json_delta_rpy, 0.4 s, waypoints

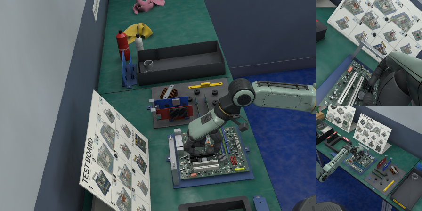R 609 131 42, 5 0 -100, 98 21 5, 9, tips 22 36 129, 24 76 131, 8 53 84, -14 48 75. Base. Camera 490 1070 991, 20 -77 -61, -98 -16 -12

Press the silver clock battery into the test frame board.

{"arm": {"position": {"x": 0.0, "y": 0.0, "z": 3.9}, "rotation": {"roll": 0.0, "pitch": 0.1, "yaw": 0.0}, "grip": 0.07, "thumb": {"thumb_x": 0.9, "thumb_y": 0.9, "thumb_z": 0.0}, "index": {"index_x": 0.1, "index_y": 0.6, "index_z": 0.3}, "middle": {"middle_x": 0.0, "middle_y": -0.1, "middle_z": 5.3}, "ring": {"ring_x": 0.0, "ring_y": 0.0, "ring_z": 4.0}}, "base": {"forward": 0.1, "left": 0.0, "turn_left": 0.0}}
